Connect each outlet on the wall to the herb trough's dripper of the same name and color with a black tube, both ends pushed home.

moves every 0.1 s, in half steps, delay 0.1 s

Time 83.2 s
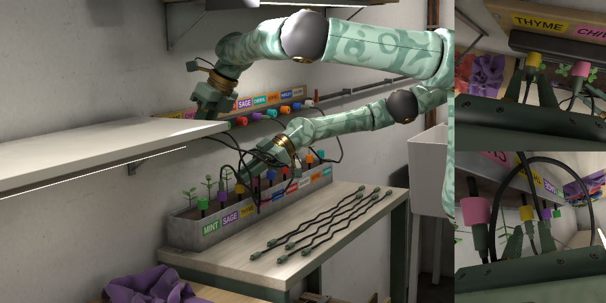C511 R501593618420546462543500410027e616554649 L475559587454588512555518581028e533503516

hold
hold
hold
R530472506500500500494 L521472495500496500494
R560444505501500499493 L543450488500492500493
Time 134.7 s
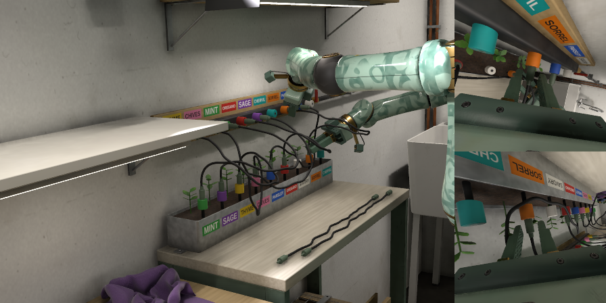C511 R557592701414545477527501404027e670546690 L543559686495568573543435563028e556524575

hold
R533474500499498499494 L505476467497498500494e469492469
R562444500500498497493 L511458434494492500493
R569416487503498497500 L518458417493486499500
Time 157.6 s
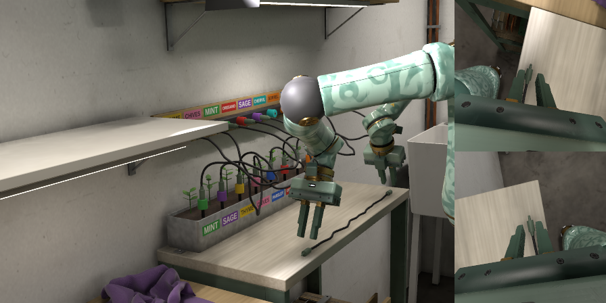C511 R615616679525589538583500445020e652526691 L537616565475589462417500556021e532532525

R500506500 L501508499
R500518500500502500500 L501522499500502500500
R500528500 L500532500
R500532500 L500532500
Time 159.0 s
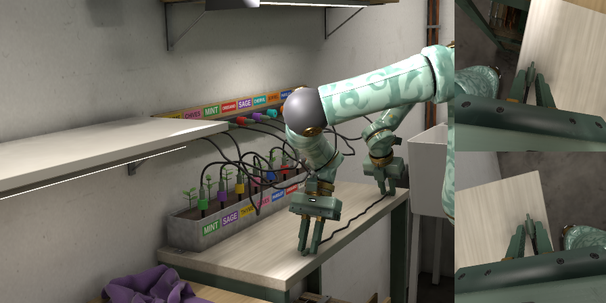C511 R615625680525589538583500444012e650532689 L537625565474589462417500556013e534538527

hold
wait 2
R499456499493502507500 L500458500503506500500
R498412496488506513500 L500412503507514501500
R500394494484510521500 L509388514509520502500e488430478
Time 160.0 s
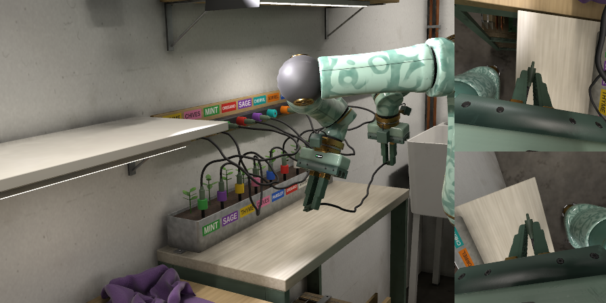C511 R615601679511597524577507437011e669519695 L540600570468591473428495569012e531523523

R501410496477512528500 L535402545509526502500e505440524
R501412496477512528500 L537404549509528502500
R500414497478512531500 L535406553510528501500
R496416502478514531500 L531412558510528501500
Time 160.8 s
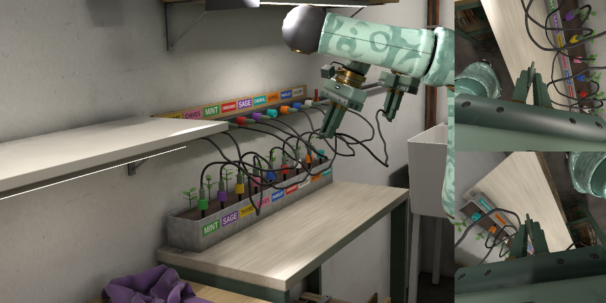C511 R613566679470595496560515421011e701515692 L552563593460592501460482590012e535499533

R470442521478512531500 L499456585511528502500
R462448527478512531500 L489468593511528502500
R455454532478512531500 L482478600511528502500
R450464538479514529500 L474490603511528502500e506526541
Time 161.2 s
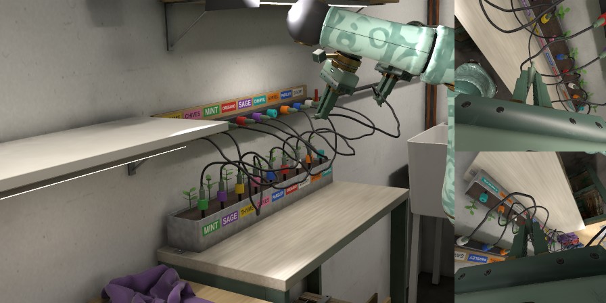C511 R606552684447583483548513413011e707515690 L552553613461590517481474595012e538496540

R447474538480512528500 L469500604511528502500e505534539
R445486540482512526500 L466506601511528502500
R447498538483510525500 L468508592513528501500
R452514535486510522500 L472510579514528502500
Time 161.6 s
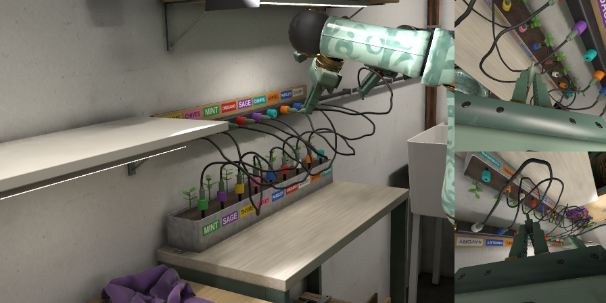C511 R595548692431569477538508408011e704516691 L546553634464588531500467595012e540501549

R455528532487510521500 L472512569513528504500
R455544529490508518500 L473516559513528504500
R458556529491506513500e468516509 L474518549511526502500
R460570526493504510500 L478520539511526502500
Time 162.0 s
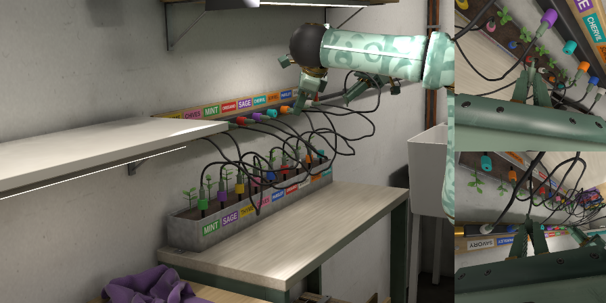C511 R586553699422557476532504405011e699519693 L541555647470585543517461590012e540508553

R462580525495504509500 L480522534511528502500
R464588522495504509500 L480522528511528502500
R463592520495504509500 L482524526511528502500
R461592522496502507500 L480524525511526502500
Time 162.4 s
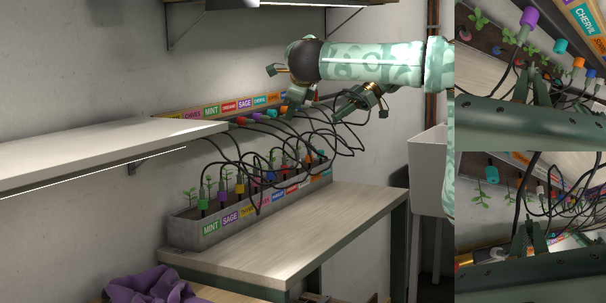C511 R577571705417549476529501404011e691526694 L536560655479581555537454581012e539515553

R464586522496502507500 L481522524511524502500
R478556512 L489512515507516501500
hold
hold
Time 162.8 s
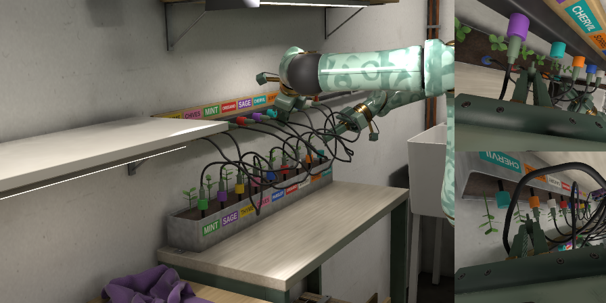C511 R571585709414545476527500404011e681537693 L533564659487577563549450572012e539522553

L501498499
hold
R500500500
hold
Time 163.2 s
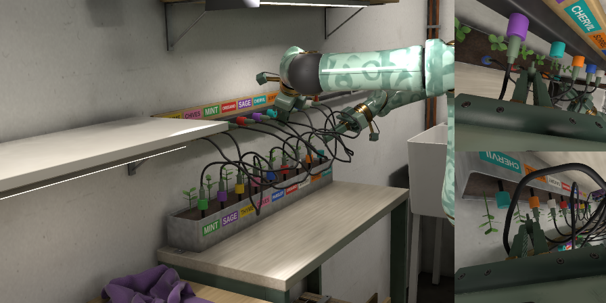C511 R571585708414546476527500404011e681537693 L533564659487577563549450572012e539522553

hold
L504498498
L506498497
R501498499
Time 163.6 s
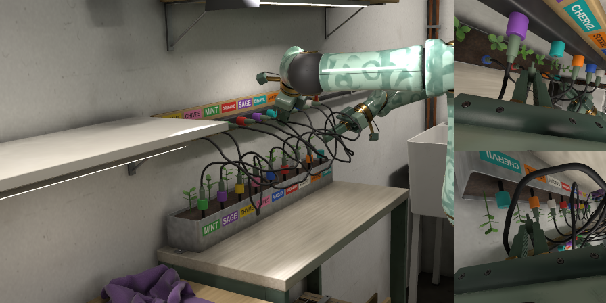C511 R571585708414546476527500404011e681537693 L533564659487577563549450572012e539522553

hold
hold
hold
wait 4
R494502519 L508490518
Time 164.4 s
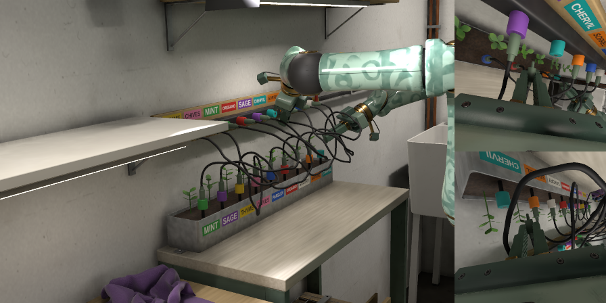C511 R571585708414546476527500404011e681537694 L534564659487577562549450572012e539521552

R488506537 L516480536
R487510545 L518478540
R489510536 L510482533500502500500
R494510519 L501488523
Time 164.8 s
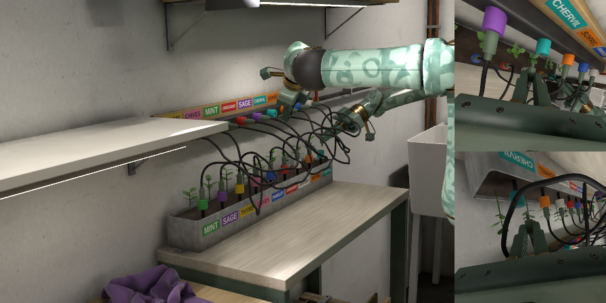C511 R569587715414545475528500404011e676539693 L536561665487577562549450572012e542520558

R497512506 L492494512
R501510501 L493498505
hold
hold
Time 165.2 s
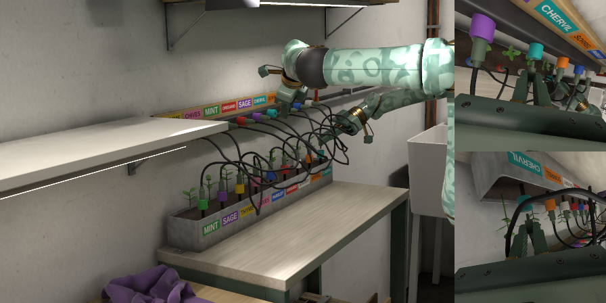C511 R569589717414546476527500404011e673540692 L535560668488577562549450571012e544519561

hold
hold
hold
L500500500
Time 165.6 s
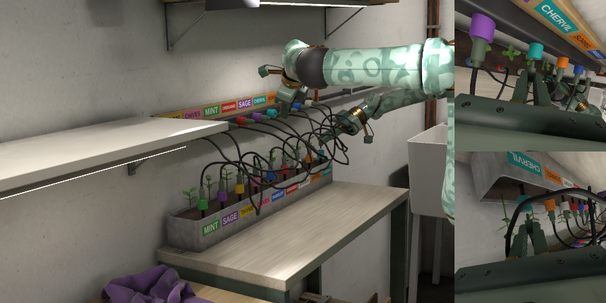C511 R569589717414546476527500404011e673540692 L535560668487577562549450571012e544519561

hold
hold
L500498500
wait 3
R500500500 L499498499
R499502501 L496498499
R500506500 L493498502
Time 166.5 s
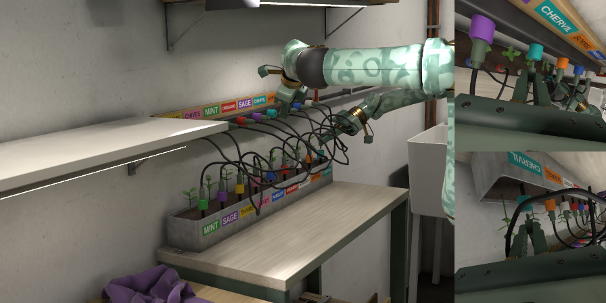C511 R569589717414546476527500404011e673540692 L535560668487577562549450571012e544519562

R500510500 L492498506
R500514500 L489500509
R500516500 L488500508
R500514500 L488500508
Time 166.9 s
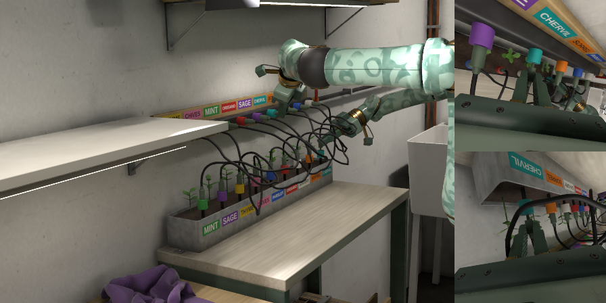C511 R568591717414545476527500404011e672542692 L533559669488577562549450571012e545519563

hold
hold
hold
R500522500500500494500 L485502511503498503500
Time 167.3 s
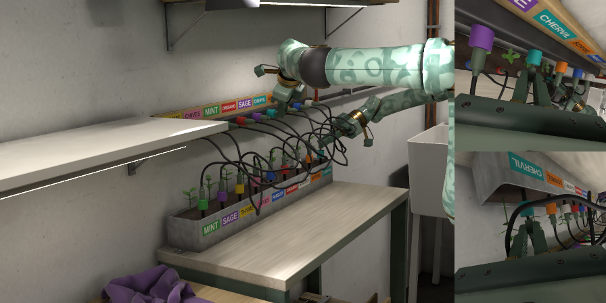C511 R569591717414545476527501404011e672542692 L533559669488578562549450572012e546519564

R500532500498500493500 L477502517
R500538500498500490500 L474502520503496506500
R497542500 L471504520
R497542500 L470504521505496507500
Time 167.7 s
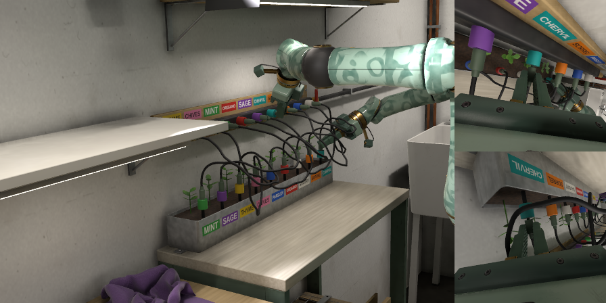C511 R568592717414545477526501403011e671543691 L532559669488578562548450572012e547519565

R497540500498498490500 L469504523
hold
hold
hold
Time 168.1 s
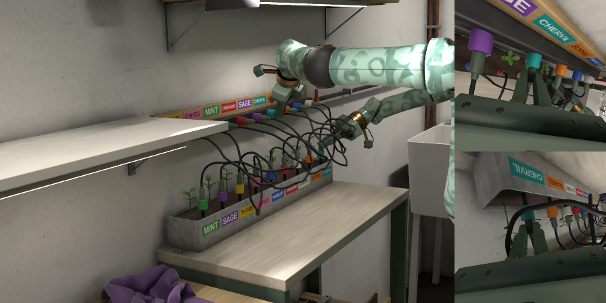C511 R568593717414545477526500403011e670544691 L532559670487577562548450572012e547520566

hold
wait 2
R500518500500498494500 L489502509503500503500
R501500499500498500500 L500502500500502500500
R501496499 L503500497
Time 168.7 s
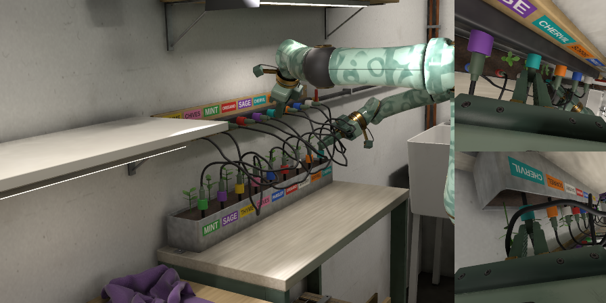C511 R568593717414545477526500403011e671543691 L531559670487577562548450572012e547520565

R501494499
hold
hold
R501496499500500503516 L503502497500500500516
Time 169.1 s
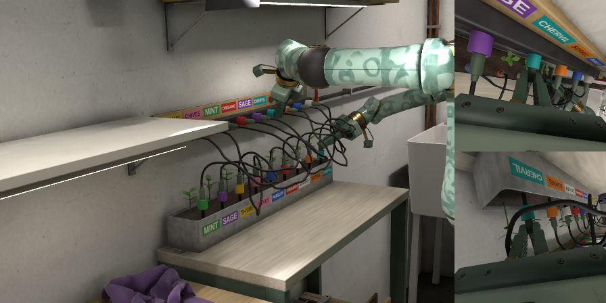C511 R568593717414546476527500404011e672543692 L531559670487577562549450572012e546519564

hold
hold
L500498500
hold
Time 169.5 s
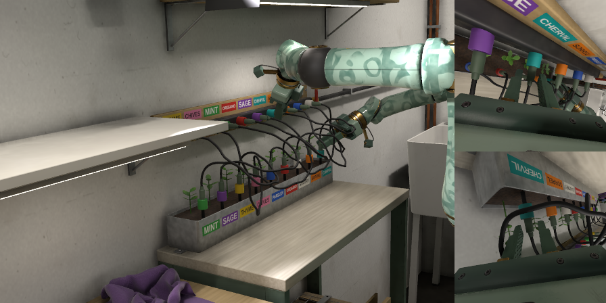C511 R569592717414545476527500404027e673543692 L532560670487577562549450572028e546519564

hold
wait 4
R500502500
hold
R500500500
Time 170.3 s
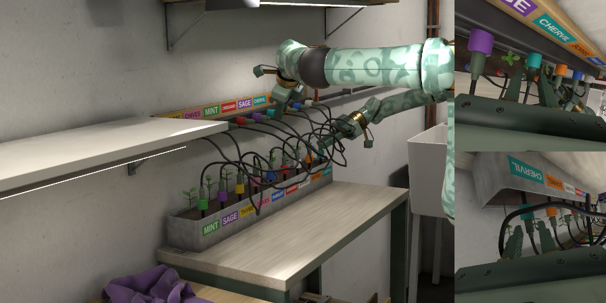C511 R569593717414545476527500404027e672543692 L532559670487577562549450572028e546519564

hold
hold
R531472501 L511476475
R561444501 L522454452
R569420487501498499500e587440511 L535454443500498500500
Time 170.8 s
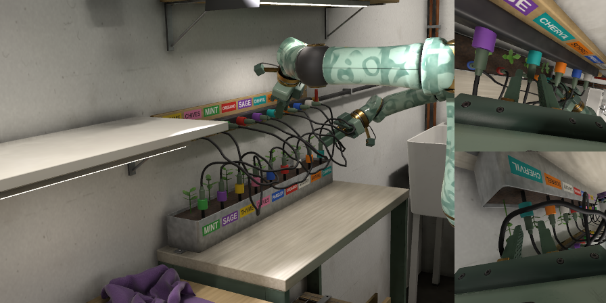C511 R572589718414545477526500404027e675542692 L533557667487577562549450572028e544518562

R555410469e577436507 L544472448497496500500e480482460
R543404461 L546486455497494500500
R540406458500498497500 L545492459499494499500
R540404455 L547492456499496499500
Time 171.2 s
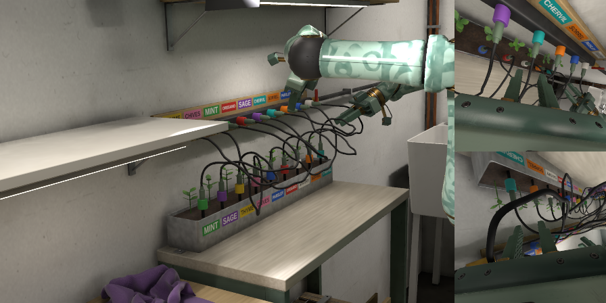C511 R582574713414546476527501404027e692530694 L540551658486578561547451573028e539514553

R542410454500498497500 L547492451497496500500
R543422455501498499500 L545494447496496499500
R544432457503498497500 L541496443496496499500
R547446456501496496500 L538496437497494500500
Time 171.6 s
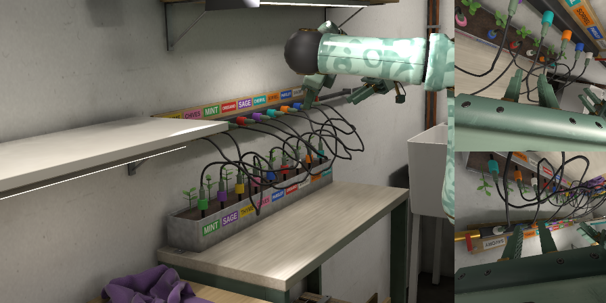C511 R592554703416548477528502404027e705522691 L551550647484579560544452576028e537510547

R550458459503496494500 L535496429497494500500
R553472459504496496500 L533496422499494499500
R555484460505496494500 L530496416499496499500
R556494462504496493500 L528498412497496500500
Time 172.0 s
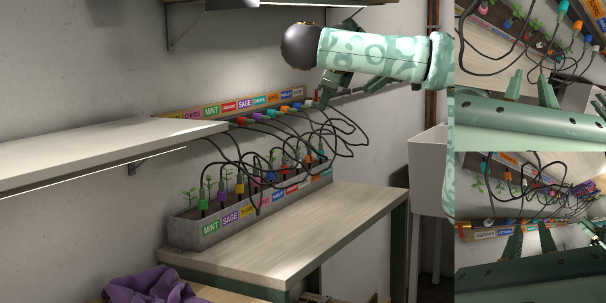C511 R602546695418552476530503405027e715519686 L558549632481579558540452578028e534507538

R558500463504496493500 L526498408496496499500
R558504463504496493500 L525498407496494499500
R555504466504496493500 L522498412
R536502478 L514498443497498500500
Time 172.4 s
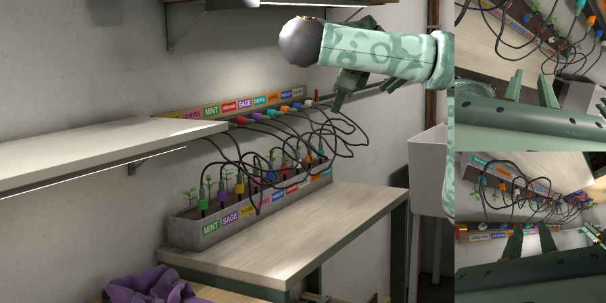C511 R614546688421557476532505405027e726517679 L564549613480580556537453580028e533505525

hold
hold
hold
hold
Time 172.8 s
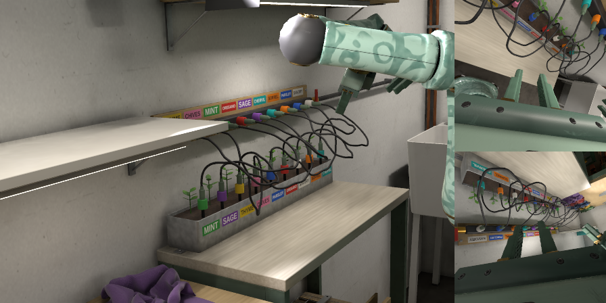C511 R617547686422558476533505406027e729516676 L565548608480581555537454581028e532504520

hold
R500498497 L503498497
R501498499
R501498499
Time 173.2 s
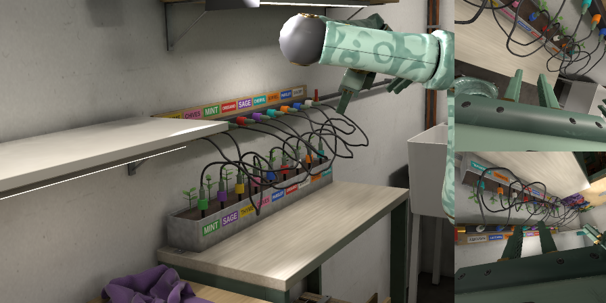C511 R617547686422558476533505406027e729516677 L565548608480581555537454581028e532504520

hold
hold
hold
hold
